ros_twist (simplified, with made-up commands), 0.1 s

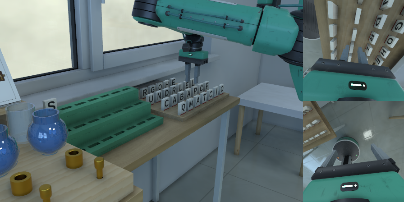R 468 -238 265, 0 0 -100, 0 -100 0, 110. L 559 111 58, 0 0 -100, 97 23 0, 28. Base. Camera -266 1002 369, 73 -60 -32, -63 -78 2

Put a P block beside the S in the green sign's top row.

right_twist: {linear: {x: 0.000, y: 0.000, z: 0.000}, angular: {x: 0.00, y: 0.00, z: 0.00}}
right_gripper: {position: 0.110}
left_twist: {linear: {x: 0.005, y: -0.027, z: -0.017}, angular: {x: 0.00, y: 0.00, z: 0.00}}
left_gripper: {position: 0.028}
cmd_vel: {linear: {x: 0.000, y: 0.000}, angular: {z: 0.00}}
